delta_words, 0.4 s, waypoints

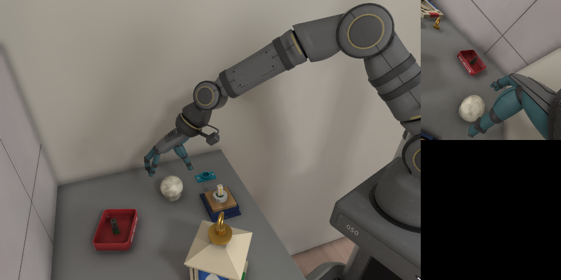R -102 489 568, 0 100 0, -98 0 -18, 81, tips 13 -10 103, 18 87 105, 3 89 105. Base. Camera 580, 0 58 82, 100 1 0

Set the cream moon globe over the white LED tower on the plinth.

R left 1 down 33 near 1 close 11t500515503i500494502m500494501 B500500500
